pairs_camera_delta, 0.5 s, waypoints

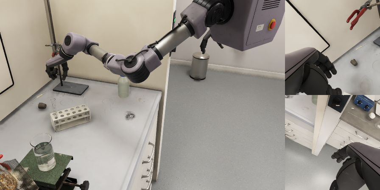R 443 -289 1527, 35 89 28, -84 18 51, 96, tips 15 -12 123, 26 105 124, 5 106 125, -16 106 122, -40 102 103. L -405 -87 1170, -7 86 51, 97 18 -16, 31, tips 15 -23 124, 23 -70 125, 5 -70 125, -11 -40 66, -27 -38 59. Base. Camera 822, 3 -85 -53

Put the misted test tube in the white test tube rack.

R: position x=+0 y=+0 z=+0 rotation rx=+0.1 ry=+0.0 rz=+0.1 | L: position x=+1 y=-4 z=+2 rotation rx=-0.3 ry=+0.1 rz=+0.1 grip=+1 thumb thumb_x=+0 thumb_y=+0 thumb_z=+0 index index_x=+0 index_y=+0 index_z=+0 middle middle_x=+0 middle_y=-1 middle_z=-1 ring ring_x=+0 ring_y=+0 ring_z=+0 little little_x=+0 little_y=+0 little_z=+0 | base forward=+0 left=+0 turn_left=+0.0
